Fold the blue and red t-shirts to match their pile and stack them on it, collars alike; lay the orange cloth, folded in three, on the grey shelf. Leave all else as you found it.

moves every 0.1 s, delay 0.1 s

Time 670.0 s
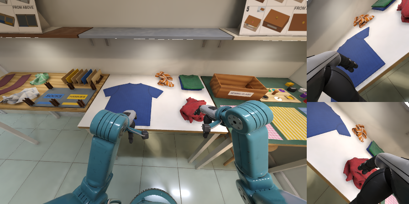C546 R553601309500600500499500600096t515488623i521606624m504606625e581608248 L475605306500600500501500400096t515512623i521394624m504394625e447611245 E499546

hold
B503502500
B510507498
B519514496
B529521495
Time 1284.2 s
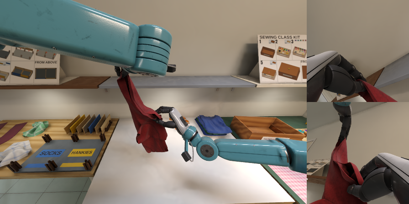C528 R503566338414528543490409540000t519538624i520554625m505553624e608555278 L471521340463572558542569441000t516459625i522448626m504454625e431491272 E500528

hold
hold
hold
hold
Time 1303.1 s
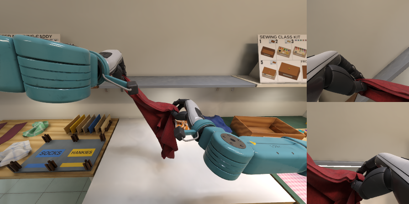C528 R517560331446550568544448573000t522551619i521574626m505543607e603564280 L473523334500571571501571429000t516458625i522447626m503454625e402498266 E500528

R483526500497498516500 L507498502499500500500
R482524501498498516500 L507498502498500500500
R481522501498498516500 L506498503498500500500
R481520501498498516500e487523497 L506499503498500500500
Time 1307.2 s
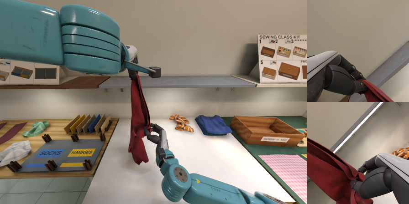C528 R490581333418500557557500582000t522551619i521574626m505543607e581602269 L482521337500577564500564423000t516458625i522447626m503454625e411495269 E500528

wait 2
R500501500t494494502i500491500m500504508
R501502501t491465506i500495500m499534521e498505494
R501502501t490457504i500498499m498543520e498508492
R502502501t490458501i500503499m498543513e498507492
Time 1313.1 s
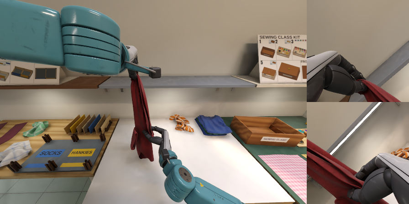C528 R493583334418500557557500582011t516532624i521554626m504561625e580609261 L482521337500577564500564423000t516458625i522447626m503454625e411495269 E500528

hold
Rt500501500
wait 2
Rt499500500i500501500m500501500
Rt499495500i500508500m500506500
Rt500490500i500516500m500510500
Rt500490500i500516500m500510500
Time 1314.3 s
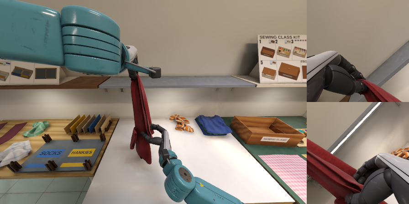C528 R493583334418500557557500582035t515522624i521572626m504572625e580609261 L482521337500577564500564423000t516458625i522447626m503454625e411495269 E500528

hold
hold
Re498504496
R501500500
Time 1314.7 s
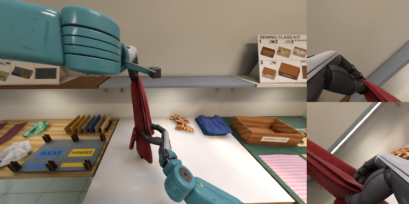C528 R493583334418500557557500582035t515522624i521572626m504572625e579609260 L482521337500577564500564423000t516458625i522447626m503454625e411495269 E500528

R502500499e497506493
R502500498e497506491
R503500498e499504493
R503500497
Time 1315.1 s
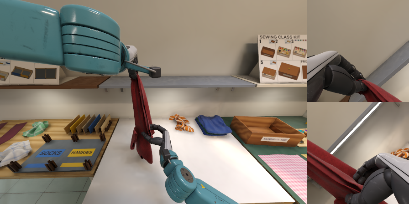C528 R494583333418500557557500582035t515522624i521572626m504572625e579611257 L482521337500577564500564423000t516458625i522447626m503454625e411495269 E500528

R504500497 L500500500
R504500498
R504500498
hold
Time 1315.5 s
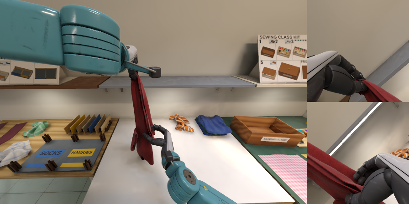C528 R495583332418500557557500582035t515522624i521572626m504572625e580611256 L482521337500577564500564423000t516458625i522447626m503454625e411495269 E500528

R501500499
hold
hold
hold
hold
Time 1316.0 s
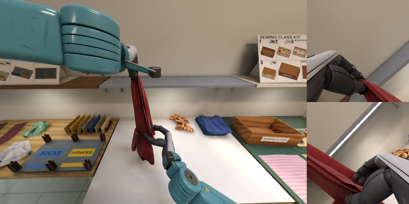C528 R495583332418500557557500582035t515522624i521572626m504572625e580611256 L482521337500577564500564423000t516458625i522447626m503454625e411495269 E500528

hold
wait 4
R501500500
hold
R502500499
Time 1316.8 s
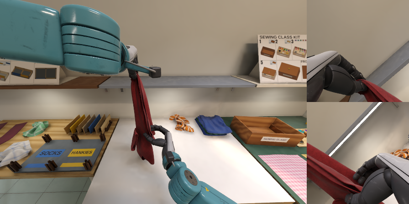C528 R496583332418500557557500582035t515522624i521572626m504572625e580611256 L482521337500577564500564423000t516458625i522447626m503454625e411495269 E500528

R504500498
R504500497
R503500498
R503500499
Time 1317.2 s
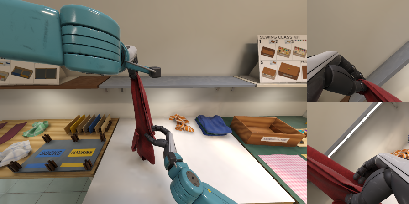C528 R497583331418500557557501582035t515522624i521572626m504572625e582611255 L482521337500577564500564423000t516458625i522447626m503454625e411495269 E500528

hold
hold
hold
R499500499t500506500i500494500m500495500
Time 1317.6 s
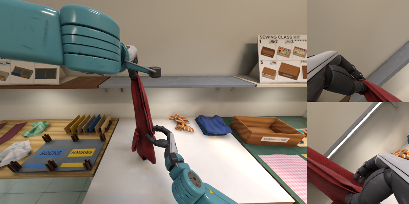C528 R498583331418500557557500582035t515522624i521572626m504572625e582611255 L482521337500577564500564423000t516458625i522447626m503454625e411495269 E500528

R498500497
R498500497t500506500i500493500m500495500
R498500497t500505500i500493500m500495500
R498500497t500504500i500493500m500495500
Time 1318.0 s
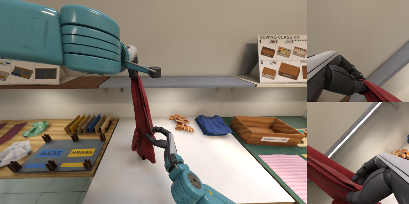C528 R497583329418500557557500582022t515528624i521565626m504566625e582612254 L482521337500577564500564423000t516458625i522447626m503454625e411495269 E500528

R498501497t500504500i500493500m500495500
R498500497t500504500i500493500m500495500
R498500498t500505500i500493500m500495500
R498500498t500505500i500493499m500495500
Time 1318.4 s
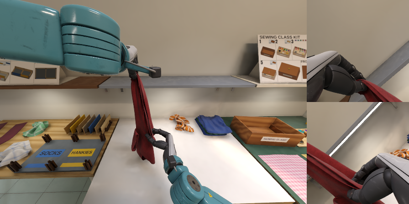C528 R496583328418500557557501582010t515533625i521556626m504560625e581612254 L482521337500577564500564423000t516458625i522447626m503454625e411495269 E500528

R498500498t500505500i500492499m500495500
R499500498t500505500i500493499m500495500
Rt500506500i500493499m500495500
R500500499t500508499m500494499
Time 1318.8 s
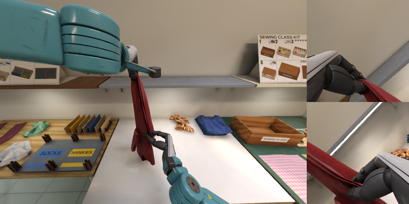C528 R495583328418500557557501582003t515535626i522552626m504555626e580613253 L482521337500577564500564423000t516458625i522447626m503454625e411495269 E500528

Rt500504498m500494499
Rt500504498i499498499m500493499
hold
Rt500514497i499494498m500498498
